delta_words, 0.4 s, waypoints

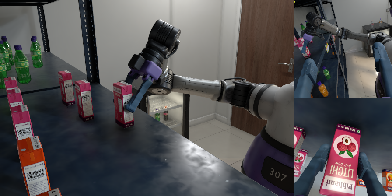R -63 216 593, -52 77 -37, 58 0 -81, 46. L 365 97 431, -51 7 86, 86 -4 51, 100. Camera 286, -1 33 95, 100 3 0

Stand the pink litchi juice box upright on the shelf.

R down 10 tipleft 1 close 9
